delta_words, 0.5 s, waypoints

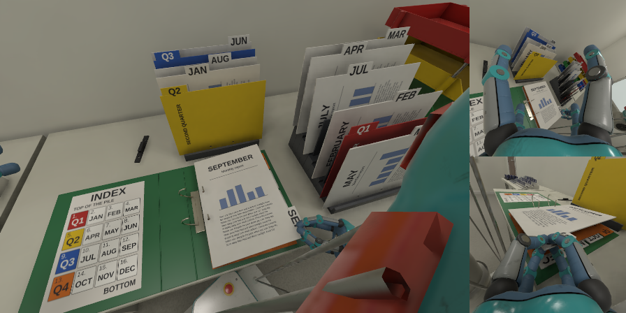R 156 441 130, -95 9 29, 29 61 74, 2, tips 0 -7 121, 7 0 123, 0 8 122, -7 0 122. L -310 139 154, 52 18 84, 9 -98 16, 126, tips 0 73 123, 73 0 123, 0 -73 123, -73 0 123. Base. Head -40 52. Camera 1214, 0 79 62, 100 0 0

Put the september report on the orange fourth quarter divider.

R down 11 near 1 tipaway 0 close 2t501524481i462502457m502461456r535502465 L right 0
